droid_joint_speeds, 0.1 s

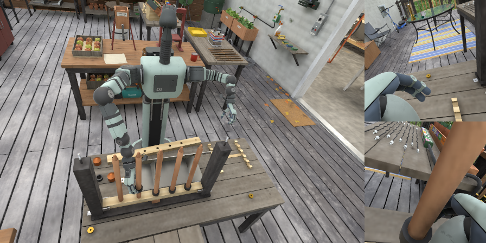R joints 105 29 26 89 8 23 4, 617 -219 834, 21 41 -89, 89 -46 0, 35, tips 12 15 105, 20 63 105, 5 62 105, -9 36 47. L joints 122 135 77 137 67 4 -53, 302 400 959, 21 -45 -87, -90 -43 0, 53, tips 13 -6 105, 20 -72 105, 5 -72 105, -8 -33 55. Torso joints 746. Base. Camera 1131 -265 1814, -67 29 -68, 26 95 15

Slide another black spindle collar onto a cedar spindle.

[-0.60, -0.19, -0.01, -0.55, -0.30, 0.02, -0.03, 0.75, 0.000, 0.000, 0.000, 0.000, 0.000, 0.000, 0.000, 0.000, 0.000, 0.000, 0.000, 0.000, 0.00, 0.00, 0.00, 0.00, 0.00, 0.00, 0.00, 0.34, 0.000, 0.000, 0.000, 0.000, 0.000, 0.000, 0.000, 0.000, 0.000, 0.000, 0.000, 0.000, 0.000, 0.000, 0.000, 0.00]
